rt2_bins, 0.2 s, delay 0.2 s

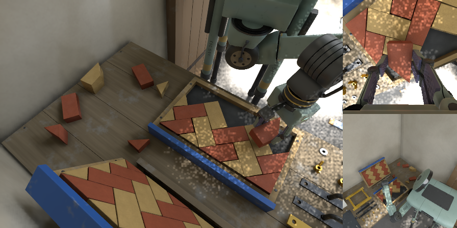R 510 146 960, 1 -1 -100, -66 -75 0, 50. Base. Camera 860 20 1454, -48 -23 -84, -42 91 -1

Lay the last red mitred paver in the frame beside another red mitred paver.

0 125 139 124 128 128 115 167 128 128 128
